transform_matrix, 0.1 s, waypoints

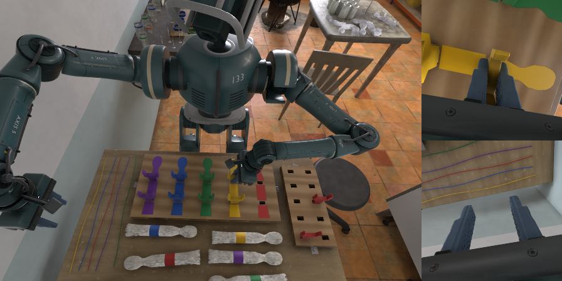R 515 -405 221, -1 0 -100, 100 1 -1, 46. L 320 78 36, 0 -33 -94, -100 -1 0, 12. Base. Camera 650 -20 771, -56 0 -83, -3 100 2
right matrix: -0.005 1.000 -0.009 0.515 1.000 0.005 0.000 -0.405 0.000 -0.009 -1.000 0.221; gripper: 0.046
left matrix: 0.011 -1.000 0.004 0.320 -0.943 -0.012 -0.332 0.078 0.332 0.000 -0.943 0.036; gripper: 0.012
base: 0.000 0.000 0.000

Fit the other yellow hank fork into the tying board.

right matrix: -0.008 1.000 -0.008 0.514 1.000 0.008 -0.001 -0.405 -0.001 -0.008 -1.000 0.221
left matrix: 0.008 -1.000 -0.004 0.320 -0.941 -0.006 -0.337 0.078 0.337 0.006 -0.941 0.025; gripper: 0.000
